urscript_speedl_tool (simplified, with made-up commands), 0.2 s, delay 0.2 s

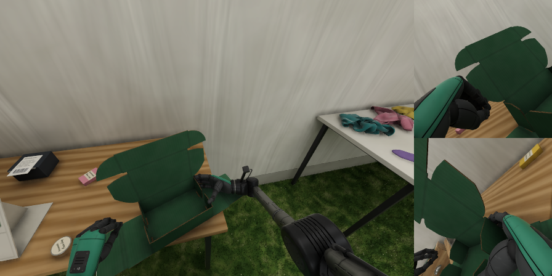R -33 557 357, -83 -1 -56, -56 12 82, 96, tips 26 -25 115, 21 119 116, 4 120 117, -13 120 113, -27 111 97. L -270 506 202, 4 65 76, 7 76 -65, 0, tips 14 -43 123, 21 -51 125, 4 -49 125, -12 -51 122, -27 -53 109. Base. Head -2 36. Camera 1398, 0 62 78, 100 0 0

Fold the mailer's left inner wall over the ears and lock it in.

right: speedl(in_tool([0.000, 0.000, 0.000, 0.00, 0.00, 0.00]), a=5)
right: rq_move(0)
right: set_thumb([0.000, 0.000, 0.000])
right: set_index([0.000, 0.000, 0.000])
right: set_middle([0.000, 0.000, 0.000])
right: set_ring([0.000, -0.005, 0.000])
right: set_little([0.000, 0.000, 0.000])
left: speedl(in_tool([0.032, 0.211, -0.100, 0.27, -0.01, 0.13]), a=5)
left: rq_move(255)
left: set_thumb([-0.013, 0.081, 0.029])
left: set_index([0.008, -0.044, 0.018])
left: set_middle([-0.004, -0.021, 0.010])
left: set_ring([0.000, 0.000, 0.000])
left: set_little([0.000, 0.000, 0.000])
set_base([0.000, 0.000, 0.00])
set_head([0.00, 0.00])
